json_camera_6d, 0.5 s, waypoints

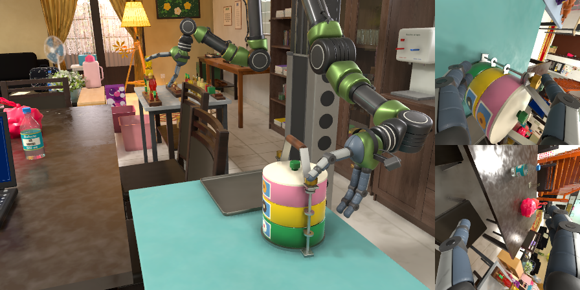R -261 -329 1666, -79 60 13, -61 -73 -29, 126, tips 0 -75 146, 12 74 147, -12 74 147. L 235 99 776, -64 76 -5, -66 -59 -47, 118, tips 0 67 146, 12 -67 147, -12 -68 147. Base. Camera 1288, -3 -95 -31
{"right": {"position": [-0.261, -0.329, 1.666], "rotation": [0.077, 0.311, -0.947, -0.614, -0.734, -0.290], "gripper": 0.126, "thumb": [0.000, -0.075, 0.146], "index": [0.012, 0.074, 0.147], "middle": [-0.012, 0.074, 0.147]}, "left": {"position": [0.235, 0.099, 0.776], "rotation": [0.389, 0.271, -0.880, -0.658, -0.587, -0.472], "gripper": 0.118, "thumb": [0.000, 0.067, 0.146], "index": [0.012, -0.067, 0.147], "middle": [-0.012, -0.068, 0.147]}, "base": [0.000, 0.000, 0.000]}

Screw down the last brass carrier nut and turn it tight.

{"right": {"position": [-0.262, -0.328, 1.666], "rotation": [0.077, 0.311, -0.947, -0.614, -0.734, -0.290], "gripper": 0.126, "thumb": [0.000, -0.075, 0.146], "index": [0.012, 0.074, 0.147], "middle": [-0.012, 0.074, 0.147]}, "left": {"position": [0.256, 0.102, 0.787], "rotation": [0.388, 0.276, -0.879, -0.672, -0.569, -0.475], "gripper": 0.104, "thumb": [0.000, 0.056, 0.149], "index": [0.012, -0.068, 0.147], "middle": [-0.012, -0.068, 0.147]}, "base": [0.000, 0.000, -0.001]}
